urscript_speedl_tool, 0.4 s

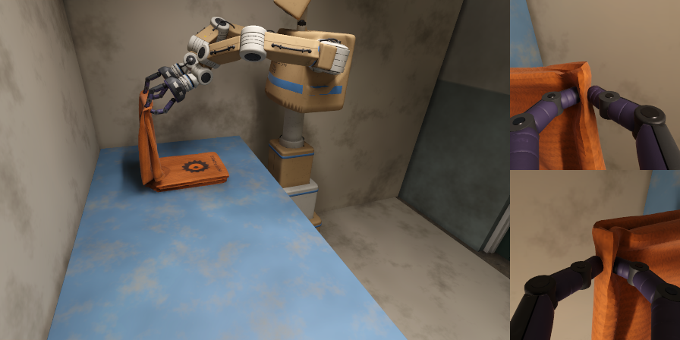R -459 293 1218, -82 50 -29, 46 87 20, 3, tips 0 1 144, 0 20 145. L -382 294 1017, -79 42 -44, -45 -89 -5, 2, tips 0 0 144, 0 -19 144. Base. Camera 662, 2 47 88, 100 -4 0

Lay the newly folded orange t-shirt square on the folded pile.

speedl(in_tool([-0.004, 0.086, -0.037, -0.17, 0.00, 0.00]), a=5) # right
rq_move(254) # right
set_thumb([0.000, 0.000, 0.000]) # right
set_index([0.000, 0.000, 0.000]) # right
speedl(in_tool([-0.004, -0.081, -0.044, 0.17, -0.02, 0.02]), a=5) # left
rq_move(255) # left
set_thumb([0.000, 0.000, 0.000]) # left
set_index([0.000, 0.000, 0.000]) # left
set_base([0.000, 0.000, 0.000])
